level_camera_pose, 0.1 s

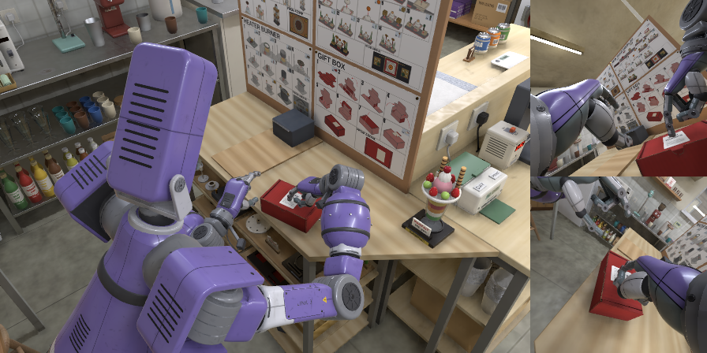R 71 878 854, -6 100 7, -63 -9 77, 0, tips 32 78 94, 28 110 122, 5 40 64, -10 38 58. L -74 805 877, 48 44 76, -15 90 -42, 41, tips 15 -8 125, 15 -85 126, 7 -43 74, -10 -40 66. Base. Camera 1800, -4 66 75, 100 6 0
R518719463494600507437491577000t500500500i500500500m500500500r500500500 L481701469548544576485590458041t500500500i500500500m500500500r500500500 B500500500

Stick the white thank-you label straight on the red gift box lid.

R518722463494600507437491577000r500500501 L481701469548544576485589458041r500499499
